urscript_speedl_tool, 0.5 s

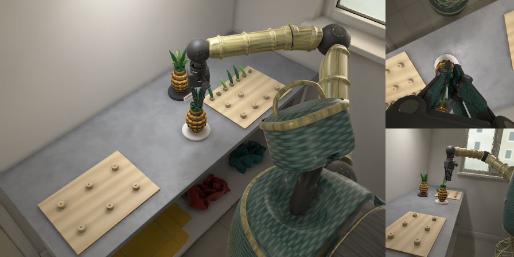R 15 973 1062, 0 100 -1, -99 0 -10, 5. Base. Camera 1997, 0 73 68, 100 1 0

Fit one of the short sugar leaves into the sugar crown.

speedl(in_tool([-0.024, 0.002, 0.050, 0.03, -0.05, 0.01]), a=5)
rq_move(242)
set_base([0.000, 0.000, 0.000])
